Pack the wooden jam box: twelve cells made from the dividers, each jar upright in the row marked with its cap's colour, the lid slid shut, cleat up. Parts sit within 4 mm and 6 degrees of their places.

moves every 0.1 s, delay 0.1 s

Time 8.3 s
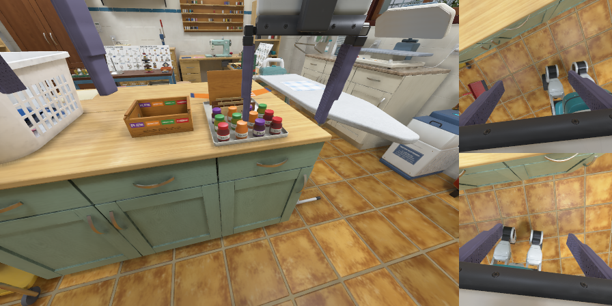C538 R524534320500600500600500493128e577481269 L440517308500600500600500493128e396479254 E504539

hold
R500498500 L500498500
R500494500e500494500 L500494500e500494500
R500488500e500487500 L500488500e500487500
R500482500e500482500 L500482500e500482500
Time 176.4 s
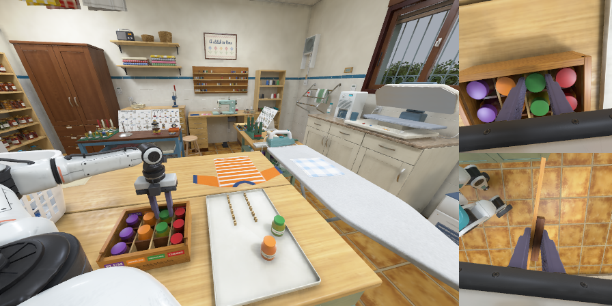C524 R599565222500600500600500501019e599514149 L436620364500600500598500519038e386544309 E546525

hold
hold
L500500500500499500510
L500500500500499500506
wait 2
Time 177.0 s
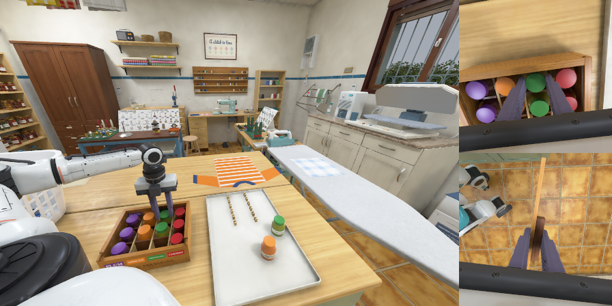C524 R599565222500600500600500501019e599514149 L436620365500600500598500519038e386544309 E546525

hold
hold
L500499500
L500492500
L500482499
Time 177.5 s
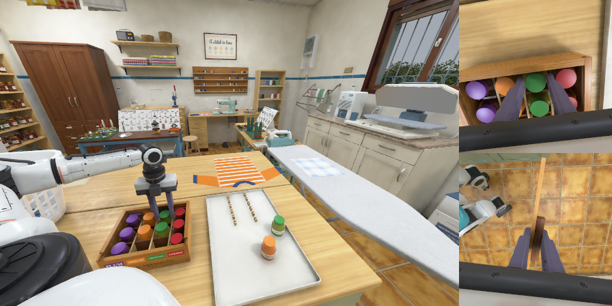C524 R599565222500600500600500501019e599514149 L436619365500600500598500519044e386544309 E546525

L502468498
L507459496500500500513
L524470492
L543487488
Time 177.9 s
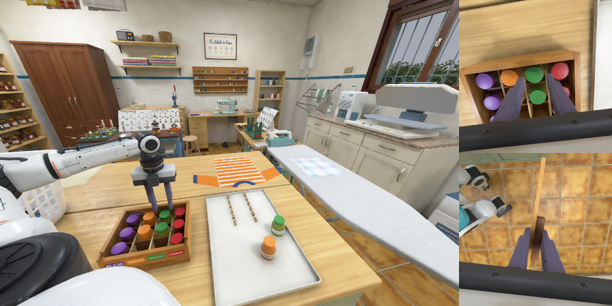C524 R599565222501600500600499501019e599514149 L437607364500600501598500519044e386544308 E546525

L552499486
L553503485
L553504485
L553504485
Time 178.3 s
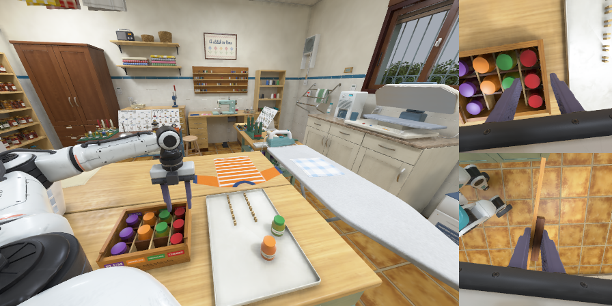C524 R599565222501600499600499501019e599514149 L457604358500600500598500519057e393544319 E546525

L553504486
L553504486
Re500500499 L553504485e540500528
L553504485
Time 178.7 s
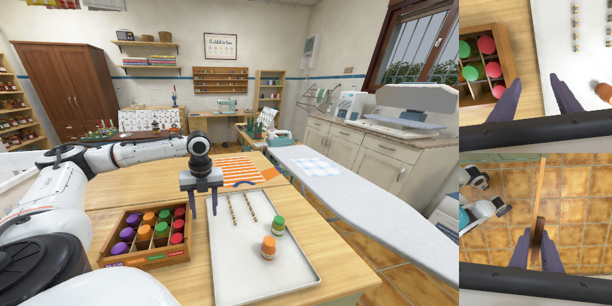C524 R599565222501600500600499501019e599514149 L481606351499600500598501519057e408545333 E546525

L553503486
L552504485
L552504486
L552504486
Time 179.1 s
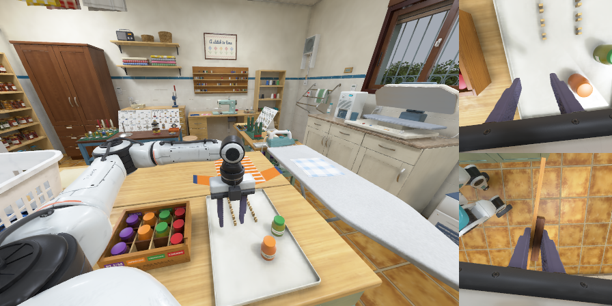C524 R599565222501600500600499501019e599514149 L504608344499600500598501519057e429545343 E546525

L551503486e550499509
L548503486
L537502490
L524502494
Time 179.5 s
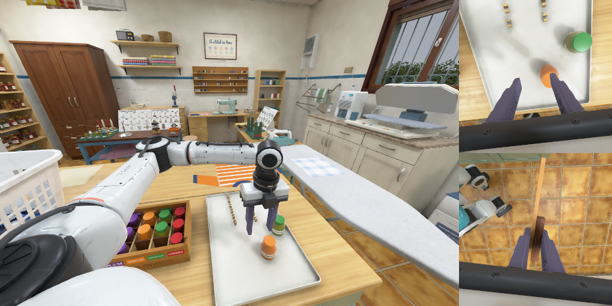C524 R599564222500600500600500501019e599514149 L526609338499600500598501519057e452545347 E546525

L511501497
hold
hold
hold
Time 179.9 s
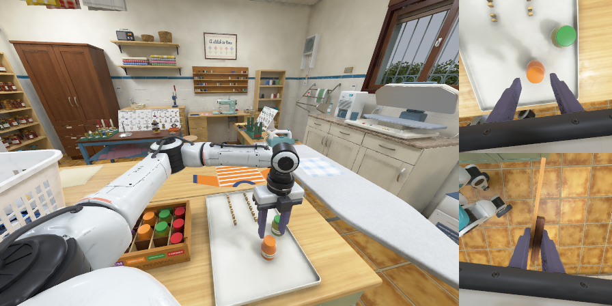C524 R599564222501600500600499501019e599514149 L532609336500600500598500519057e458546347 E546525

L500505500
L500510500
L499518501
L500523501500501500500
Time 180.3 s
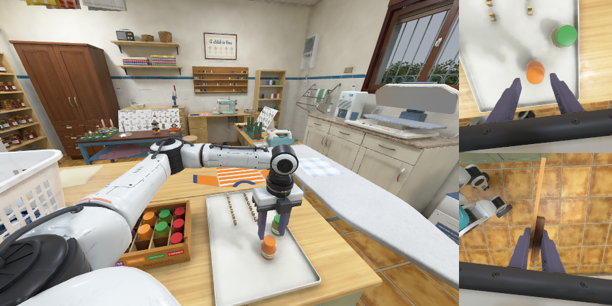C524 R599564222500600500600500501019e599514149 L532611336500600500598500519057e458546347 E546525

L500521500
L500514500
L500506500
hold
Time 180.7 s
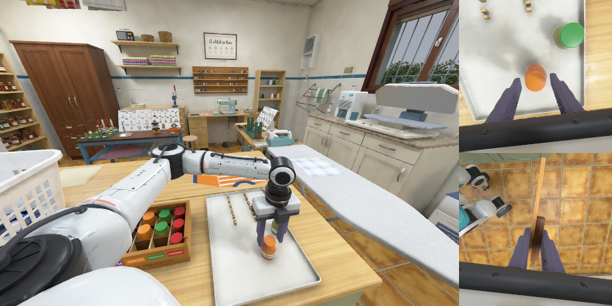C524 R599564222500600500600500501019e599514149 L532620336500600500598500518057e458550347 E546525

L500500500
L500500500500500500460
L500500500500500500460
L500500500500500500460
L500500500500500500460
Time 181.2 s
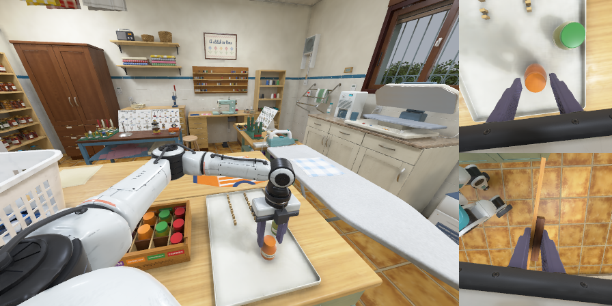C524 R599564222500600500600500501019e599514149 L532620336500600500598500519045e458550347 E546525

L500500500500500500461
hold
L500495500
L500487500
L500473500
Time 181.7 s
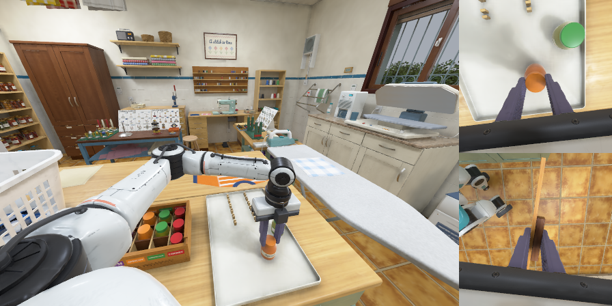C524 R599564222500600500600500501019e599514149 L532619336500600500598500518038e458550347 E546525

L500458500e500480501
L495451500e497476500
L486452500
L471463499
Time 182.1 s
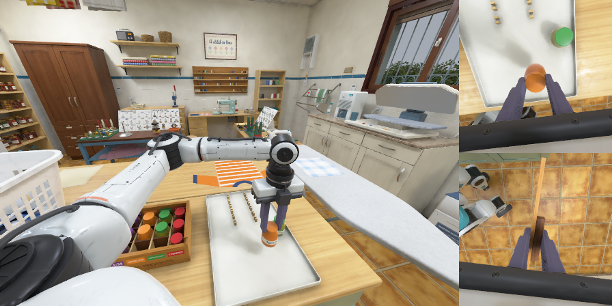C524 R599564222500600500600500501019e599514149 L530601336500600500598500519038e457543347 E546525

L456479499
L447493498
L444499498
L444501498
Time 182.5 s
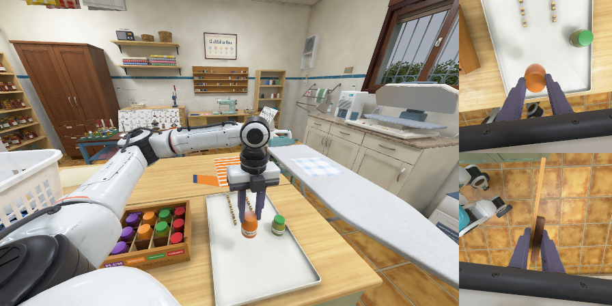C524 R599564222500600500600500501019e599514149 L511593336501600501598499519038e441540346 E546525

L444501499
L444501499
L444501498
L444501498
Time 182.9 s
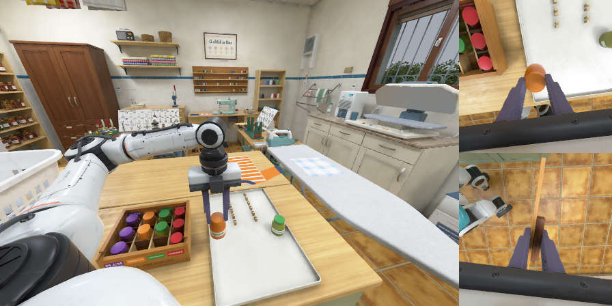C524 R599564222500600500600500501019e599514149 L487593336501600500598499518038e416542338 E546525

L445501498
L445501498
L444500499
L444500499
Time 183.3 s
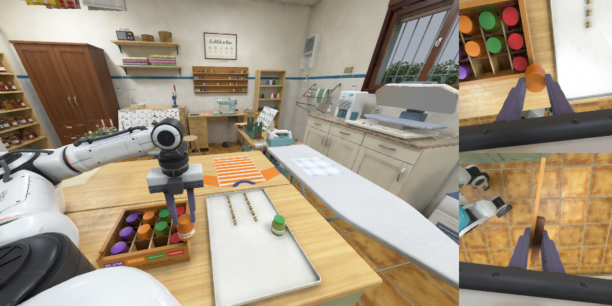C524 R599564222500600500600500501019e599514149 L463593335501600500598499518038e394544320 E546525

L445501498e468499444
L445501498e475490441
L446500499e480481441
L455499499e489485455
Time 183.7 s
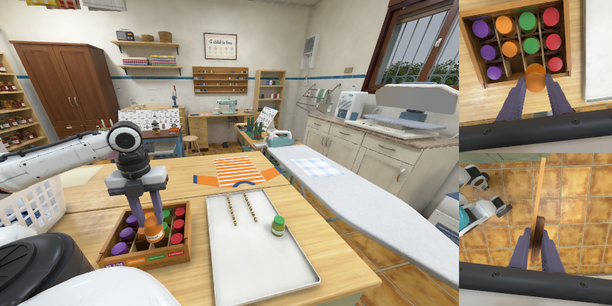C524 R599565222501600499600499501019e600515149 L439595335501600500598499519038e380545295 E546525

L469499500
L482500500
hold
hold
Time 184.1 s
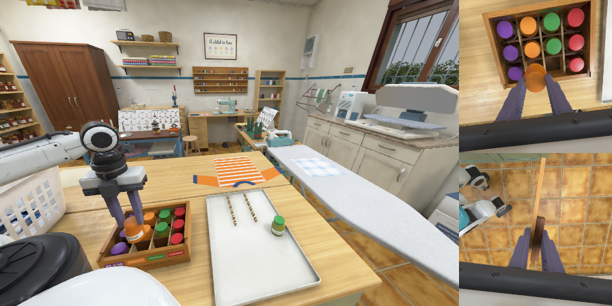C524 R599565222501600500600499501019e600514149 L427595334500600500598500518038e376541281 E546525

hold
hold
L500508500
L501517499
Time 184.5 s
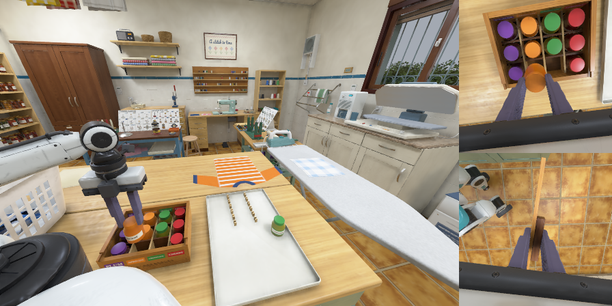C524 R599565222500600500600500501019e599514149 L427595335500600500598500518038e376541281 E546525

L501524498
L501527497
L500524498e499504496
L500521499e500504499
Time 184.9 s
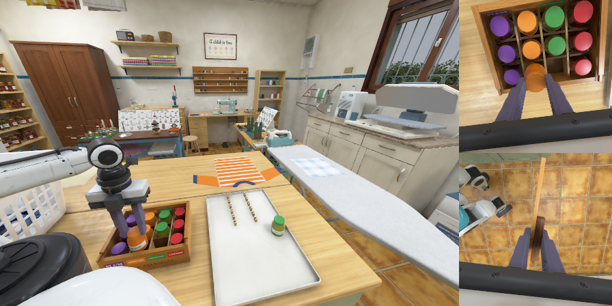C524 R599565222500600500600500501019e599514149 L427606334500600500598500518038e376540279 E546525

L500523500e499503499
L500526500
L500522500
L500516499
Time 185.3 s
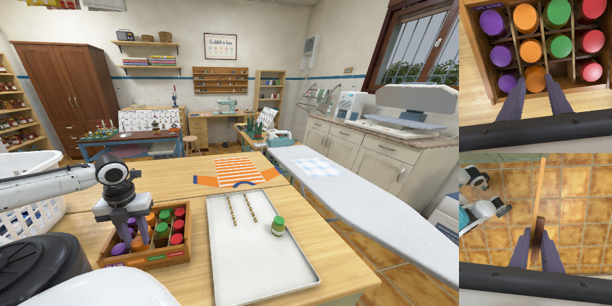C524 R599565222501600500600499501019e600515149 L427617334500600500598500518038e376542279 E546525

L500507500
L500501500
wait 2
L500501500500500500510
L500501500500500500506
hold
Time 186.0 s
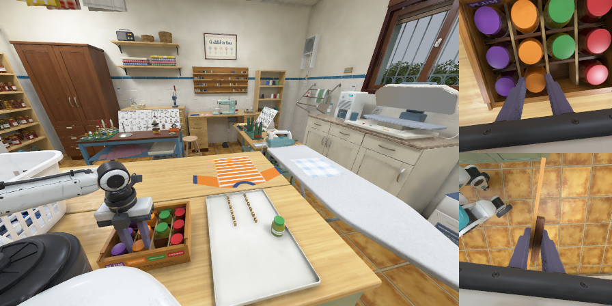C524 R599565222500600500600500501019e599515149 L427620334500600500598500519038e376542279 E546525

hold
hold
hold
L500495500
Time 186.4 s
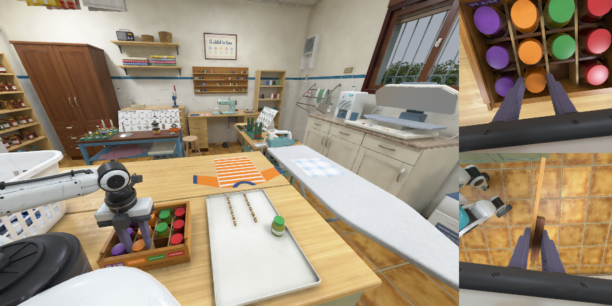C524 R599565222500600500600500501019e600515149 L427620334500600500598500519044e376542279 E546525

L500488500
L500476501e500501498
L501461503e500503501
L513462505499500500514e502499516
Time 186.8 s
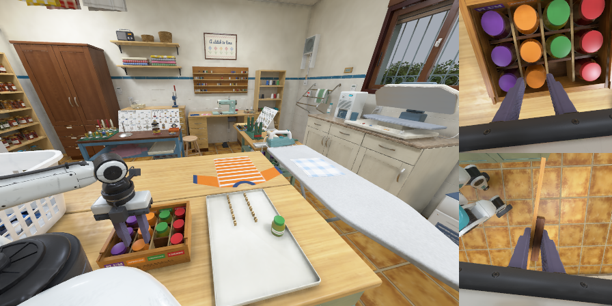C524 R599565222500600500600500501019e599514149 L427612334500600500598500519044e376541279 E546525

L534478508e506496538
L548493510e512500553
L553500512500500500500e518503558
L554503511
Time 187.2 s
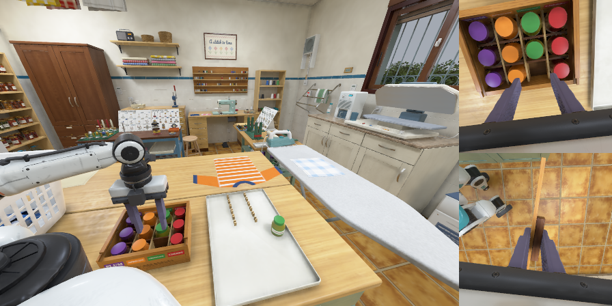C524 R599565222501600500600499501019e599515149 L442604337500600500598500519058e379541293 E546525

L554503511
L553503511
L553503511
L553503511
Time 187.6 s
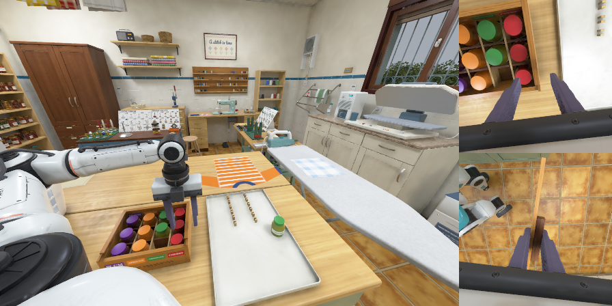C524 R599566222501600500600499501019e599515149 L466606342499600500598501519058e392543318 E546525

L553503511
L553503511
L553503511
L553503510
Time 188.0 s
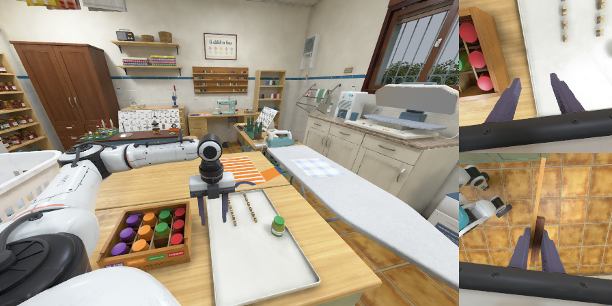C524 R599565222501600500600499501019e600515149 L489607347499600499598501519058e413546336 E546525

L553503511
L552502512
L552502512
L553503511e551500508
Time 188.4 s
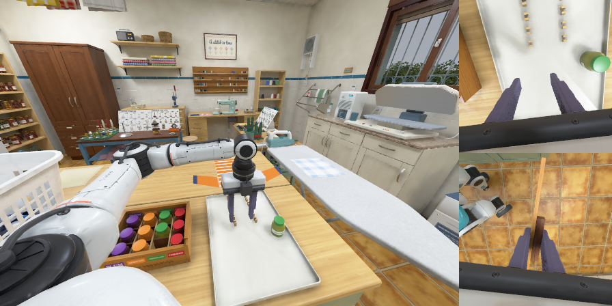C524 R599565222501600500600499501019e599515149 L512608351499600499598501519058e436549345 E546525

L553503511
L552502512
L550502512
L542502510
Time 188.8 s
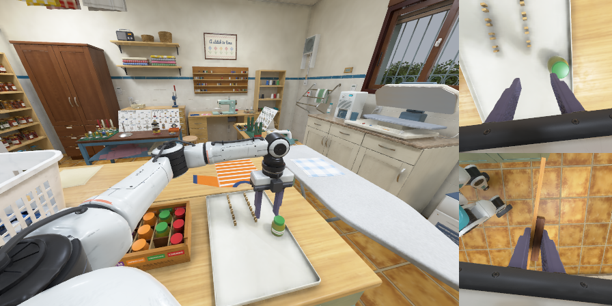C524 R599565222501600500600499501019e599514149 L535609355499600499598501519058e459549347 E546525

L530502508
L516501506
L506500503
hold
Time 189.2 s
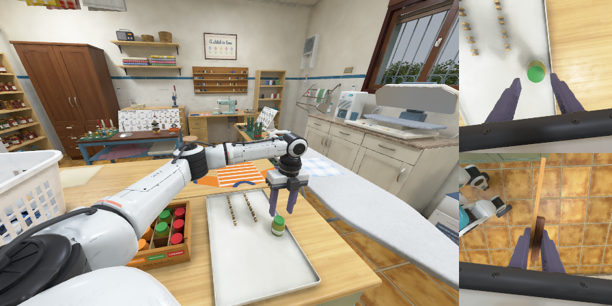C524 R599565222501600500600499501019e599514149 L547610358500600499598501519058e473549344 E546525

hold
hold
L499504501
L500510501
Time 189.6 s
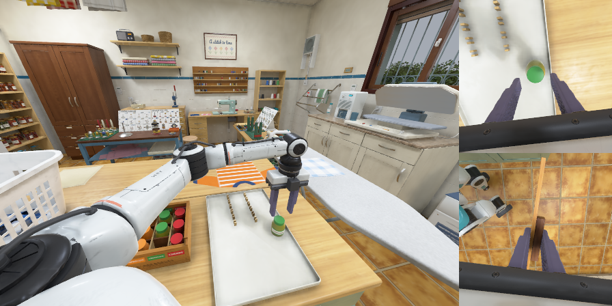C524 R599565222500600500600500501019e599514149 L547610358500600500598500519058e473549344 E546525

L500519501
L500524500
L500521500e500505500
L500514500e499501500
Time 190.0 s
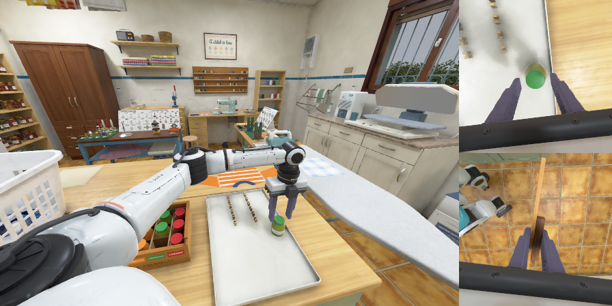C524 R599565222500600500600500501019e599514149 L547618358500600500598500519058e473552344 E546525

L500506501e500501500
Le500501500
L500500500
L500499500500500500460
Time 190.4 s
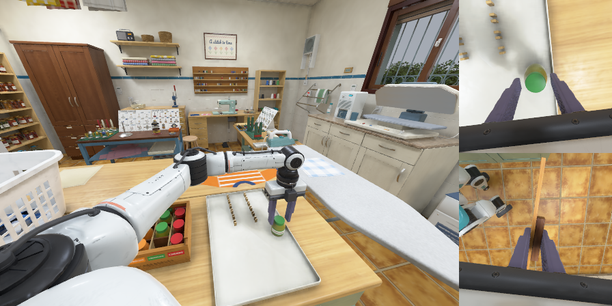C524 R599565222501600500600499501019e599514149 L547621358500600500598500519058e473553344 E546525

L500499500500500500460
L500500500500500500460
L500500500500500500460
L500500500500500500490
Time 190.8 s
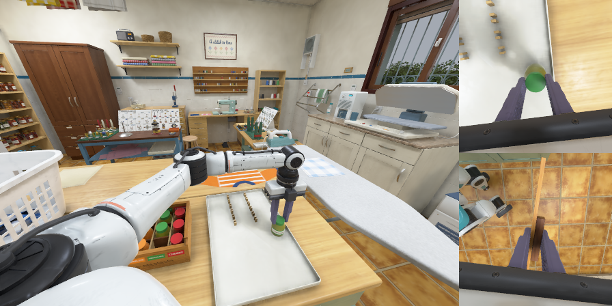C524 R599565222500600500600500501019e599514149 L547620358500600500598500519038e473553344 E546525

L500500500500500500490
L500499500500500500490
L500491500
L500480500
L500465500
L498453499
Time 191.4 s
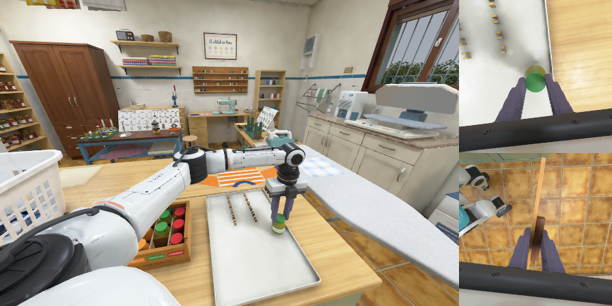C524 R599565222500600500600500501019e599514149 L547616358500600500598500519038e473551344 E546525

L490449497
L478456495
L462473493
L450488490e451497506
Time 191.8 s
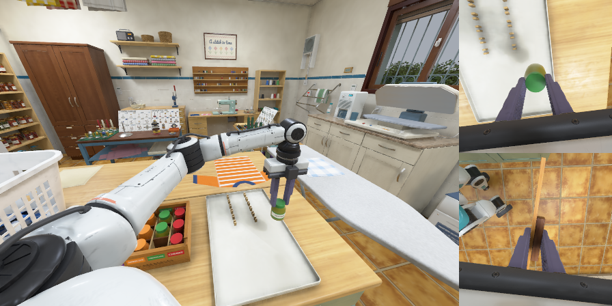C524 R599565222500600500600500501019e599514149 L542596357500600500598500518038e469544345 E546525

L445498489e446501503
L445500488e446502499
L444501487e446502494
L444501488e445501490
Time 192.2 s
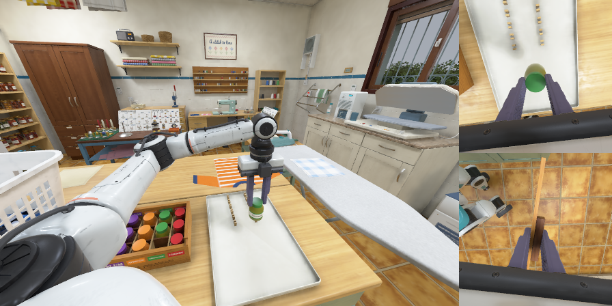C524 R599565222500600500600500501019e600515149 L520594353501600501598499518038e446544347 E546525

L444502488
L445501488
L445501488
L444501488
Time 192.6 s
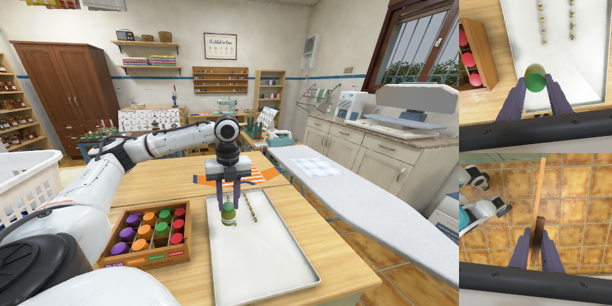C524 R599565222500600500600500501019e599514149 L495594348501600501598499519038e422544341 E546525

L444501488
L444501488
L445501489
L445501489e458501452
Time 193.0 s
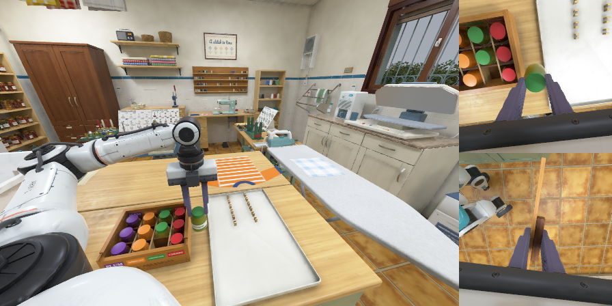C524 R599565222500600500600500501019e599514149 L471594343501600500598499518038e399543326 E546525

L446500489
L449500489
L461500491
L475500494e488494472
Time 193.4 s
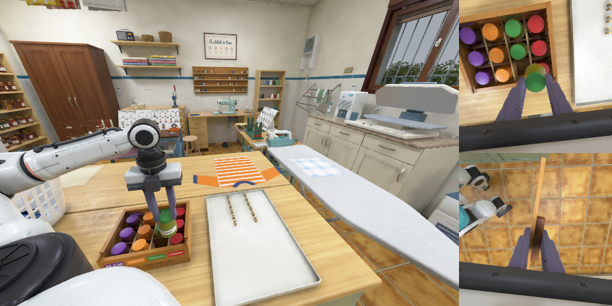C524 R599565222500600500600500501019e600514149 L448595338501600500598499519038e383544303 E546525

L488500498e495491486
hold
hold
hold
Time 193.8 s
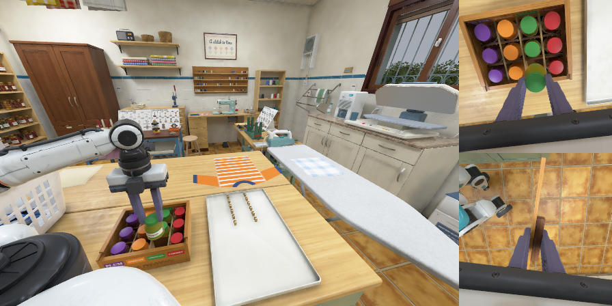C524 R599564222500600500600500501019e599514149 L441594337500600500598500518038e380541296 E546525

L500508500
L500517500
L500524499
L500527498
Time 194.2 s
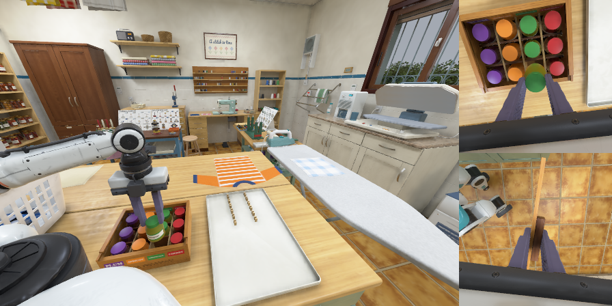C524 R599564222501600500600499501019e599514149 L441598337500600500598500518038e380541295 E546525

L500525498e498500496
L500521499e499503499
L500523500
L500527500
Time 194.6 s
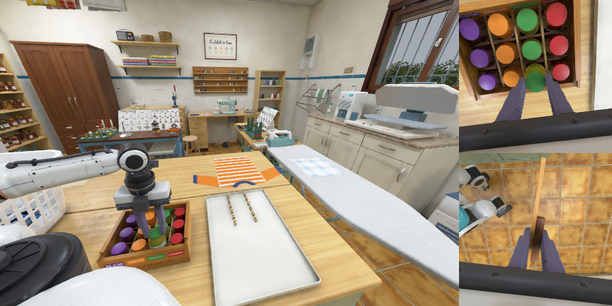C524 R599565222500600500600500501019e600515149 L441610336500600500598500519038e379542294 E546525

L500523500
L500515500
L500507500
hold
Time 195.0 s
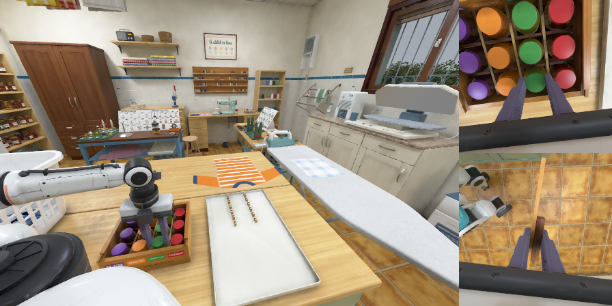C524 R599566222500600500600500501019e600515149 L441620336500600500598500519038e380541295 E546525

hold
hold
L500500500
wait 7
L500500500500500500510
L500500500500500500506
hold
hold
hold
hold
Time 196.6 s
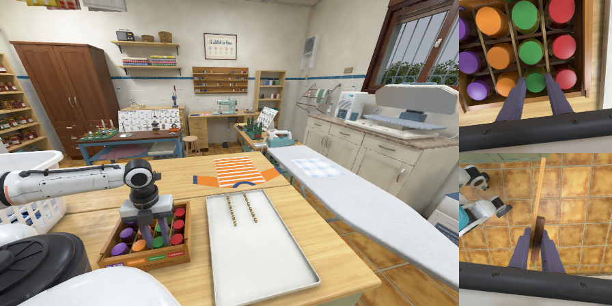C524 R599566222500600500600500501019e600515149 L441620337500600500598500519038e380541295 E546525

hold
hold
L500498500
L500492500
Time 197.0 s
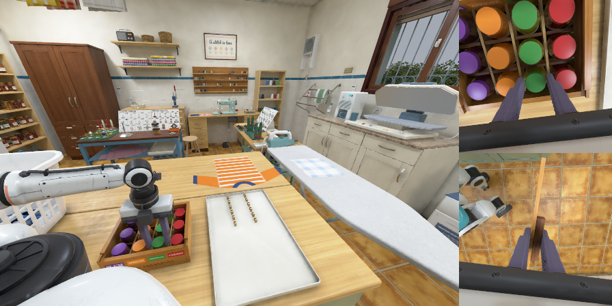C524 R599566222500600500600500501019e600515149 L441620337500600500598500519044e380541295 E546525

L500483500
L499469501
L500457502e499503499
L504451501e502504507
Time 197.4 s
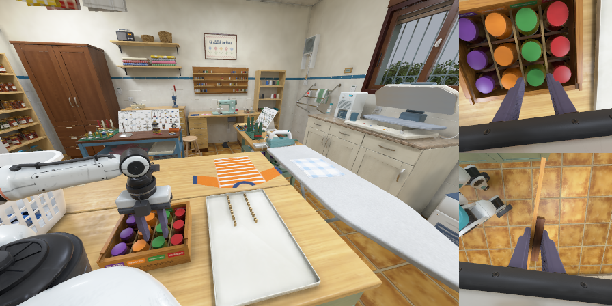C524 R599566222500600500600500501019e600515149 L441610337500600500598500519044e379541294 E546525

L510450500e506505518
L522455498e511498529
L534463496
L543471495
